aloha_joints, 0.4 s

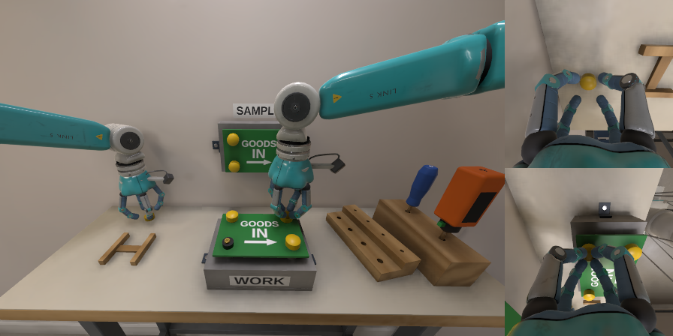R joints 77 29 -84 84 -97 76 118, 458 -74 111, -1 0 -100, -70 72 0, 11, tips 0 -13 121, 14 0 121, 0 12 121, -12 0 121. L joints 63 40 -78 55 -96 68 -107, 558 308 29, 0 0 -100, -71 -70 0, 40, tips 0 27 123, 27 0 123, 0 -27 123, -26 0 123. Torso joints 571. Base. Head 0 25. Camera 167 0 348, 91 0 -42, 0 -100 0
[1.105, 0.695, -1.367, 0.966, -1.668, 1.184, -1.871, 0.32, 0.000, 0.027, 0.123, 0.027, 0.000, 0.123, 0.000, -0.027, 0.123, -0.026, 0.000, 0.123, 1.350, 0.498, -1.470, 1.474, -1.697, 1.322, 2.051, 0.09, 0.000, -0.013, 0.121, 0.014, 0.000, 0.121, 0.000, 0.012, 0.121, -0.012, 0.000, 0.121, 0.571, 0.000, 0.000, 0.000, 0.000, 0.436]

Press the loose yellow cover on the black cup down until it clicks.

[1.083, 0.648, -1.371, 0.890, -1.670, 1.154, -1.907, 0.13, 0.000, 0.015, 0.123, 0.015, 0.000, 0.123, 0.000, -0.015, 0.123, -0.014, 0.000, 0.123, 1.380, 0.523, -1.449, 1.506, -1.667, 1.357, 2.059, 0.25, 0.000, -0.022, 0.123, 0.022, 0.000, 0.123, 0.000, 0.022, 0.123, -0.022, 0.000, 0.123, 0.571, 0.000, 0.000, 0.000, -0.001, 0.436]
